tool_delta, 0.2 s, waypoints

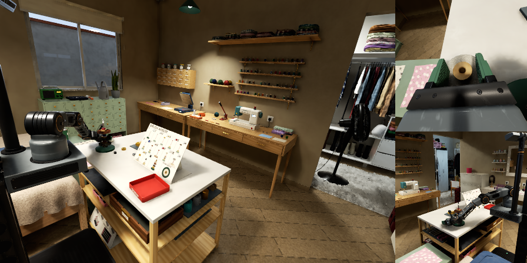R -754 600 1493, 53 35 77, 83 0 -57, 56. Base. Camera 1428, 3 31 95, 100 -8 0

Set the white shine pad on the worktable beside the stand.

R516500472500500500492 B500500500
